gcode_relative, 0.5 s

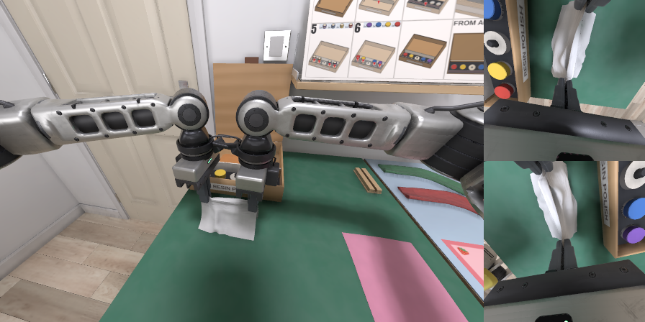R 383 -9 82, 0 -1 -100, 98 -20 0, 2. L 406 107 81, 1 0 -100, -98 21 -1, 2. Base. Head 3 33. Camera 129 5 366, 84 4 -55, 5 -100 0

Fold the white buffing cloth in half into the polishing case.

T1 G91 G1 X12.4 Y1.3 Z56.1 A-0.6 B-2.9 C1.5 S4.4
T2 G91 G1 X9.8 Y2.8 Z56.4 A-0.9 B-2.7 C1.6 S1.6
